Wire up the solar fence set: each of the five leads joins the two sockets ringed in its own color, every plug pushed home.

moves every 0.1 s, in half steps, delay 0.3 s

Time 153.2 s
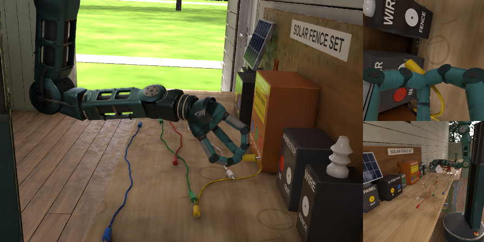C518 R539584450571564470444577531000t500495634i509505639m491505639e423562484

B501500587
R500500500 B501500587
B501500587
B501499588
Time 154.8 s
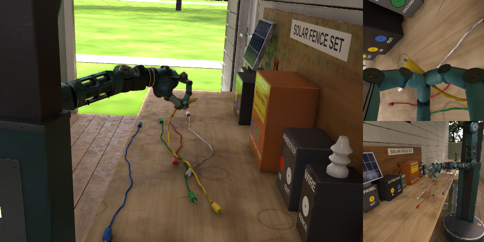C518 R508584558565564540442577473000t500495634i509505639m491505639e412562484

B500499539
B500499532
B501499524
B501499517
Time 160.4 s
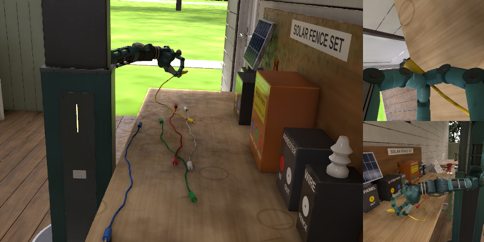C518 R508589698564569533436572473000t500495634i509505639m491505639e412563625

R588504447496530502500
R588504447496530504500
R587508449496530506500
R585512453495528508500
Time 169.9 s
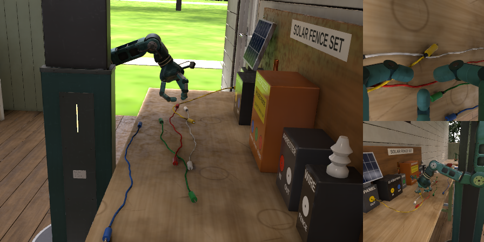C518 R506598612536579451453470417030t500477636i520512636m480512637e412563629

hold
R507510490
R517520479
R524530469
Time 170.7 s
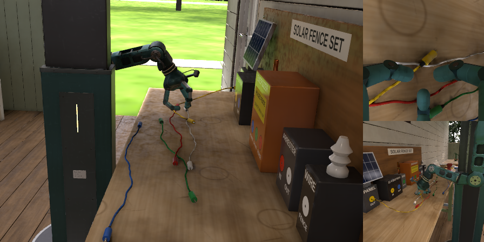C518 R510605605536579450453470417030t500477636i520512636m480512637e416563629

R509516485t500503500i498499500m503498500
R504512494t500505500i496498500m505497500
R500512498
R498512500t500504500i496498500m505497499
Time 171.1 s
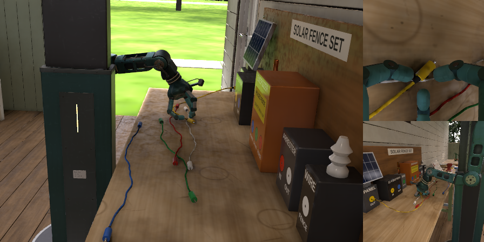C518 R514612599536579450452469418030t500477636i520512636m480512637e420563628

R498510500t500503500i496498500m505497499
R500510502t500503500i496498500
Rt500504500i496498500m504498500
R500508500t500504500i496498500m503498501
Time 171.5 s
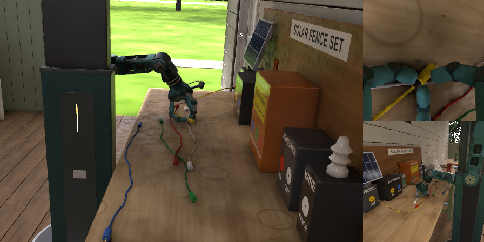C518 R514613598536579450452469418019t500482636i516509636m485509636e421563627

Rt500504500i496498500m503498501
Rt500502498i496498497m503498498
Ri495497497m504498497
Ri496498497
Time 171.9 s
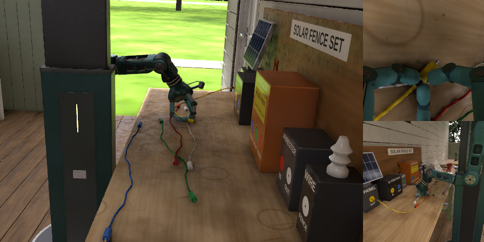C518 R515613599536579450452470418011t500486637i513507637m489506636e421563627

Ri498499499
R500504500i499500500m503498497
R500500500i500500501
R500492500t500502499
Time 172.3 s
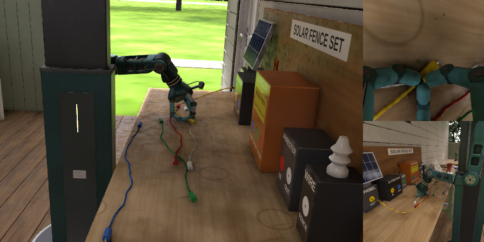C518 R514614599536579450452469418008t500487635i510506634m490506636e421563627

R500480500i499499501m503498497
R500470500t500504498i497498500m505497497
R500462500t500504498i495497497
R500462500t500505497i495497496m506497496
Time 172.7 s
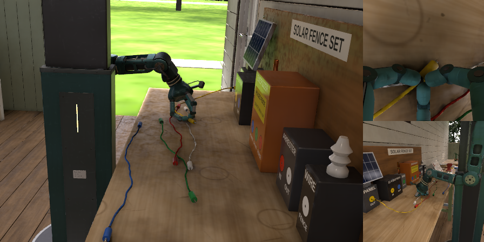C518 R515613599536579450452469418008t500487635i510506635m491505635e421563627

R500466500t500506497i495497497m507496496
R500480500i496498498m508496495
Rt500506497i496498498
Rt500507496i495497497m510494493
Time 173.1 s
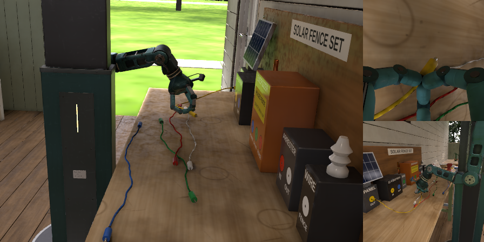C518 R514605599536579450452470418003t500488635i506504632m491505635e421563627

Rt500508495i494497496
R500498500498500500500i493496495m512493491
R504488502496496498500t500509494
R510480507496492496500t500510494i492495494m513492490
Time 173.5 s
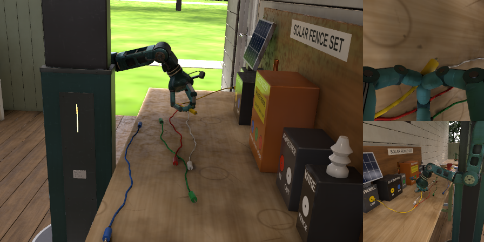C518 R514603599536579450452469418002t500489636i506503633m491505636e422563627

R515476515494486496500
R521476521490480493500t500511492i490494492m515491488
R528478530489472491500
R532482536490466493500t500512491i489494491m516491486
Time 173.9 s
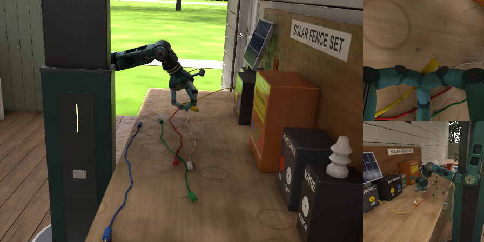C518 R516601600539577450455468417002t500489636i505503633m491505636e422563627

R535484542492462495500
R535488546494460498500
R533490546498460498500
R529490548500460500500
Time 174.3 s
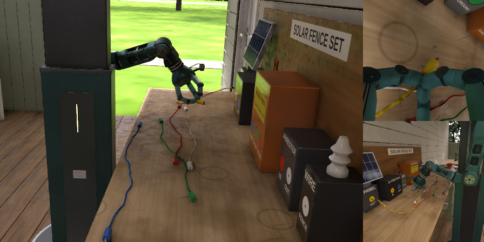C518 R522596606553571454472464411001t500489637i505503633m491505637e422563627

R529492548500462500500
R527494548502462502500
R525496548504462504500
R523498546505462508500
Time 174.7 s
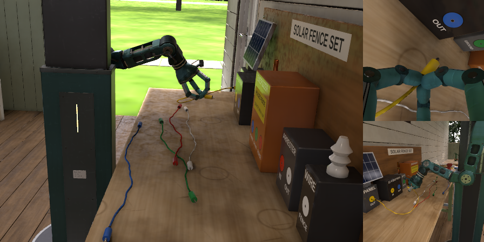C518 R529594617565570470498462408001t500489637i505503633m491505637e427562627

R532506538505466508500
R542512529503474508500t500513490i488493490m518490485
R543516517502486506500t500512491i489494491m517490486
R536514508502494504500t500513490i488493490m518490485
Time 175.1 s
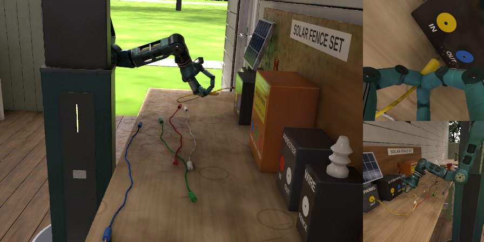C518 R535593628568573490525465410001t500489637i505503633m491505637e435561626

R520508501i489493491m517490486
R506502500t500513491
hold
hold
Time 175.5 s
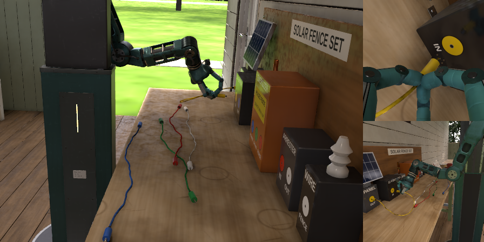C518 R543597631566575498535467412001t500490637i505503634m491505637e446557625

R510500499500502496500
R522500497498506494500
R528500498499508492500
R526502498499506492500
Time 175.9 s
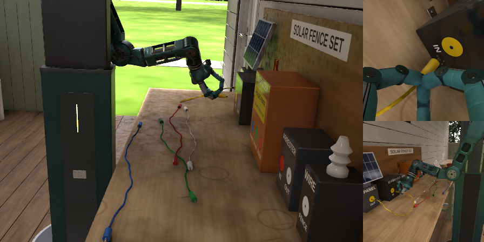C518 R544596631566575498535467412001t500490637i505503634m491505638e447557625

R520500497500504496500
R516498499
R514500501
R514502501
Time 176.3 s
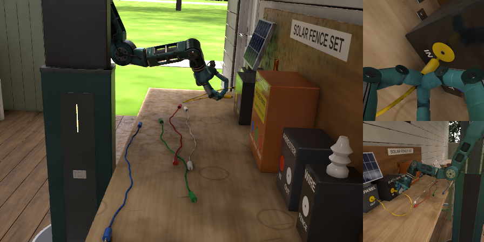C518 R549597630569572494529465411001t500490637i505503634m491505638e448556625

R514500499
R514498499
R514496499t500515488i486492488m520489482
Rt500516487i485491486m521488480
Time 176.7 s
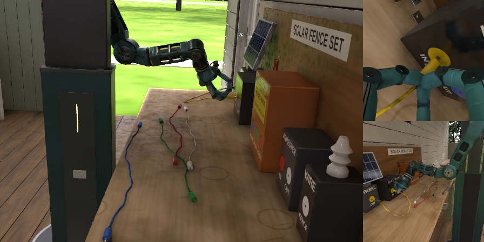C518 R552597630569572494529465411001t500490637i505503634m491505638e452555625

Rt500518485i483490483m523487477
hold
Ri483490484m523487478
hold
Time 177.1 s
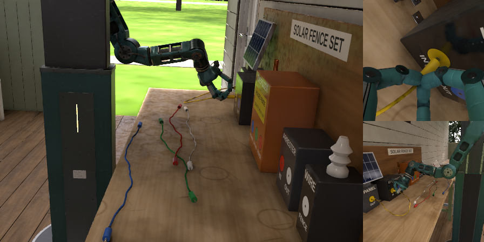C518 R553597630569572494529465411001t500490637i505503634m491505638e453554625

hold
R516496499
R522496497
R526494498
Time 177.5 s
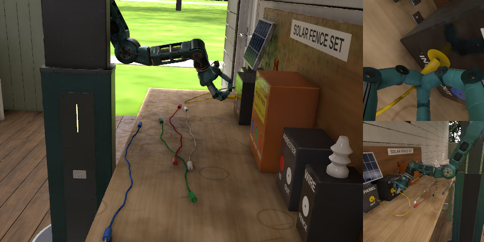C518 R553597630569572494529465411001t500490637i505503634m491505638e453554625

R528494498
hold
R526494496
hold
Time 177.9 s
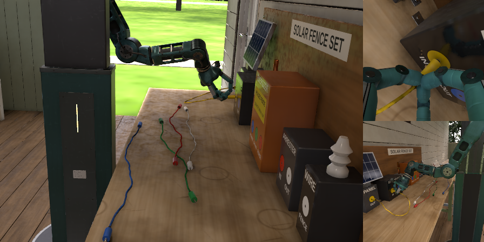C518 R553597631568573494529466411000t500490637i504502634m491505638e454554625

hold
R510498499
R502500500500500498500t500517486
R500500500500500500500t500513489i489494490m517490484
Rt500503495i500500498m506497493
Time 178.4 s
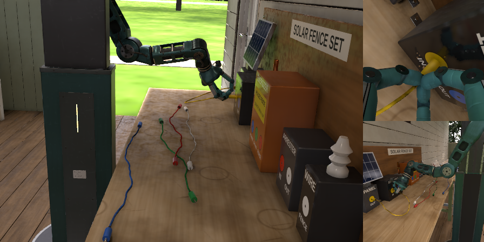C518 R554597631569573494529466411000t500490637i504502633m491505638e455553625

Rt500496498i508505502m497502498
Rt500495499i509505503m495503499
Rt500495500m495503500
Rt500497501
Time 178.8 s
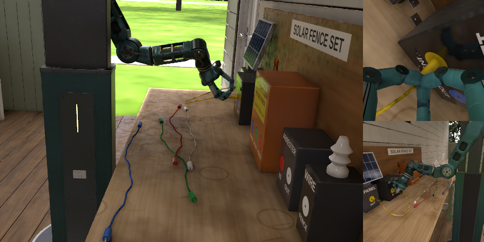C518 R554597630569572494529466411001t500490637i505503634m491505637e454554625

Rm499500500
Rt500498500i503502500m498501500
R496500500t500493500i507504500m494504500
R492496499
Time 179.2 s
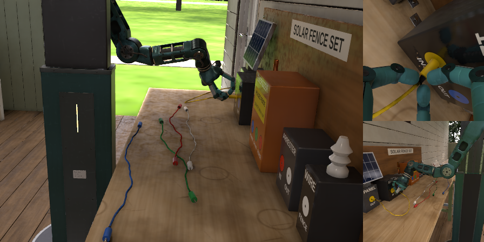C518 R554597630569572494529465411015t500484636i513507636m486508636e454554625

R488488499
R482476501
R470462502
R458452505498504500500
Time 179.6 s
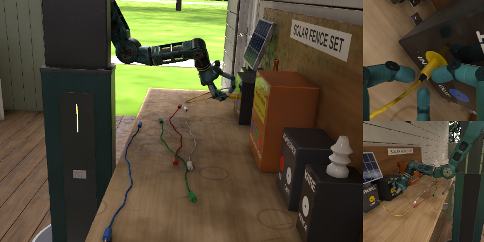C518 R553596630569572494529465411027t500478636i519511636m481511636e453554625

R453460515496518500500
R454478523496530498500
R460494530496536496500
R464504530496538498500
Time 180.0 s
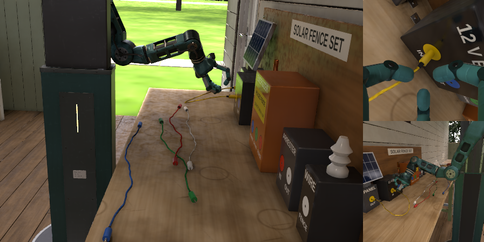C518 R546588631569572492527465410030t500477636i520511636m480512636e449556625

R466510528496538498500
R464512526498538498500
R462514526500540500500
R460514528500540500500
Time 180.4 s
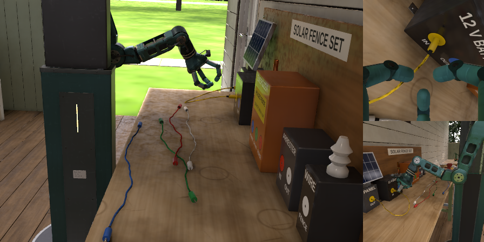C518 R538587636565570472502462408030t500477636i520511636m480512636e439560630

R458514527500538500500
R458516525502538500500
R458516525504538500500
R456518525504540500500
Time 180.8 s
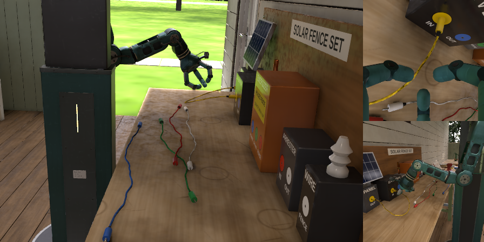C518 R529590642555570454475461411030t500477636i520511636m480512636e433561634

R454518527506538500500
R456518527510538503500
R458518525512534505500
R466516524512530505500
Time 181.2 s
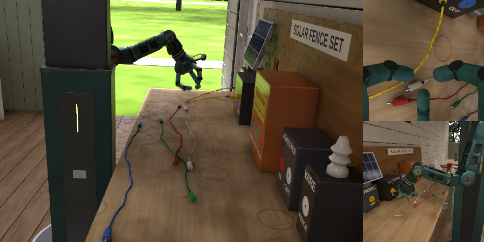C518 R520593647540571442451463421030t500477636i520511636m480512636e431561636

R473514518510524503500
R481508513508516503500
R490504507506508502500
R496502502
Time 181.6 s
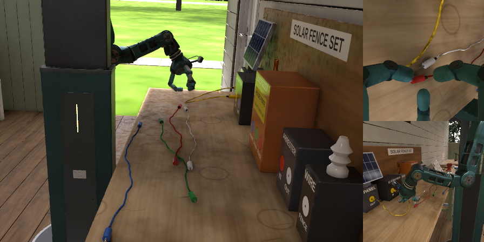C518 R511597652525576440435468432030t500477636i520511636m480512636e431561639

hold
hold
hold
B496500500
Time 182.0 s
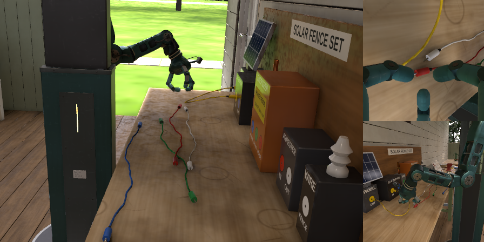C518 R509598653521579442431469434030t500477636i520511636m480512636e432561639

B489500500
B480500500
B473500500
B465500499
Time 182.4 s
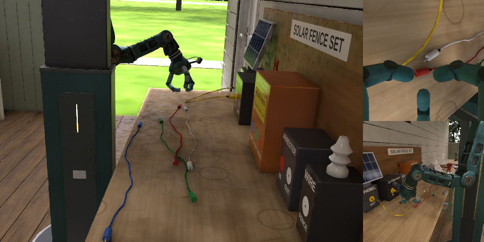C518 R509598652521578442431469434030t500477636i520511636m480512636e431561639

B458500499
B451500499
B446500499
B441500499
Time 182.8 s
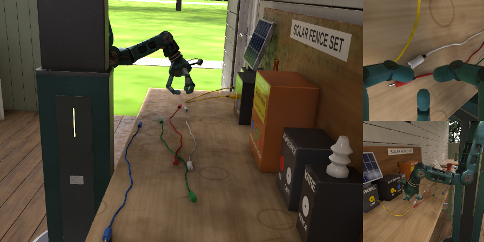C518 R510598640521578442431469434030t500477636i520511636m480512636e432561628

B436500499
B432500499
B429500499
B427500500
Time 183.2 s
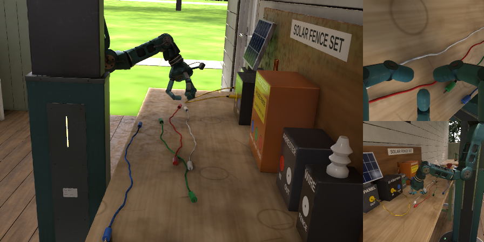C518 R510598616521579442431469434030t500477636i520511636m480512636e432561606

B427500500
B427500499
R500500502 B428500499
B430500499
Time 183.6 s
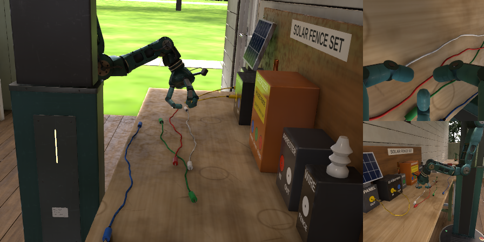C518 R511598585520579442431469434030t500477636i520511636m480512636e433561576

B432500499
B436500499
B440500499
B445500499
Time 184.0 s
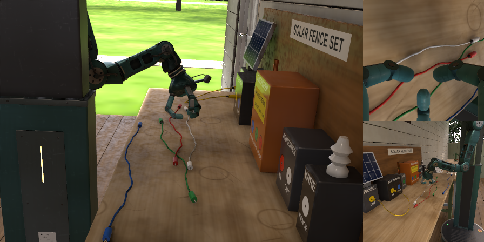C518 R511598555520579442431469435030t500477636i520511636m480512636e433561545

B451500500
B458500500
B465500500
B473500499
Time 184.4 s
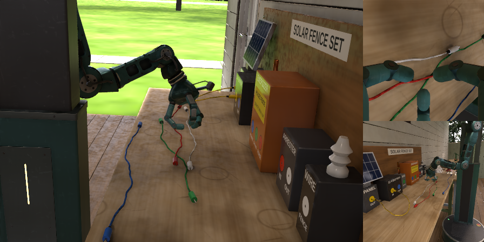C518 R512598530520579442431469435030t500477636i520511636m480512636e434561520

B480500500
B488500500
hold
hold
